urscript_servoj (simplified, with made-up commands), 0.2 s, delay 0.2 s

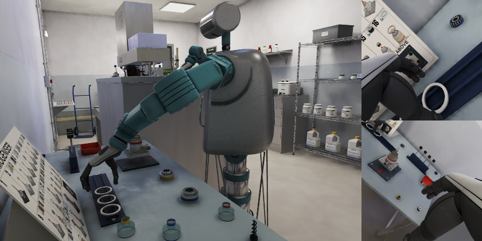R joints 67 69 -24 137 100 -89 21, 332 -228 348, 0 0 -100, 70 71 0, 96, tips 15 -12 123, 21 106 124, 4 106 125. L joints 35 81 -60 115 28 -66 98, 403 472 44, 0 0 -100, -71 -70 0, 75, tips 15 -2 124, 24 -92 126, 6 -92 125. Torso joints 364. Base. Camera -109 1109 393, 32 -93 -18, -95 -32 -3
right: servoj([1.1713, 1.1971, -0.4241, 2.3978, 1.7437, -1.5580, 0.3618])
right: rq_move(0)
right: set_thumb([0.015, -0.012, 0.123])
right: set_index([0.021, 0.106, 0.124])
right: set_middle([0.004, 0.106, 0.125])
left: servoj([0.6028, 1.4168, -1.0539, 2.0079, 0.4856, -1.1520, 1.7075])
left: rq_move(55)
left: set_thumb([0.015, -0.002, 0.124])
left: set_index([0.024, -0.092, 0.126])
left: set_middle([0.006, -0.092, 0.125])
set_torso([0.364])
set_base([0.000, 0.000, 0.0000])

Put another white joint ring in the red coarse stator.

left: servoj([0.5975, 1.4051, -1.0574, 2.0005, 0.4702, -1.1573, 1.7142])
left: rq_move(58)
left: set_thumb([0.015, -0.003, 0.124])
left: set_index([0.024, -0.091, 0.125])
left: set_middle([0.006, -0.091, 0.125])
